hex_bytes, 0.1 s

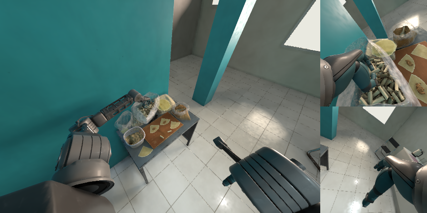R 252 384 86, 0 100 0, 94 0 35, 96, tips 15 -12 123, 21 106 124, 4 106 125, -13 107 122. L -114 671 672, 1 100 -1, -50 -1 -87, 1, tips 17 -35 106, 19 -57 107, 6 -44 69, -10 -40 62. Base. Camera 869, 0 70 71, 100 0 0

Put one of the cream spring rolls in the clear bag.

8008008008008008000008008008008008008008008008008008008007FB7F78BC8047FB754FFF800800800800800800800800800800800800800800800
